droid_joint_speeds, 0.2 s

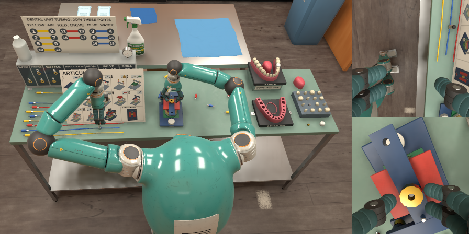R joints 99 35 -64 88 -89 99 -168, 480 -15 135, 0 0 -100, 49 87 0, 31, tips 0 -24 145, 12 23 146, -12 24 147. L joints 99 106 -45 124 -52 110 45, 287 334 310, 0 0 -100, 99 -13 0, 53, tips 0 36 145, 12 -34 147, -12 -35 147. Torso joints 462. Base. Camera -533 209 1387, 57 -15 -81, -17 -98 6

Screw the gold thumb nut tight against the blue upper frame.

[0.00, 0.00, 0.00, 0.00, 0.01, 0.02, 0.02, 0.81, 0.000, 0.017, 0.000, 0.000, -0.014, 0.000, 0.000, -0.023, 0.000, 0.00, 0.00, 0.00, 0.00, 0.00, 0.00, 0.00, 0.58, 0.000, 0.000, 0.000, 0.000, 0.000, 0.000, 0.000, 0.000, 0.000, 0.000, 0.000, 0.000, 0.00]
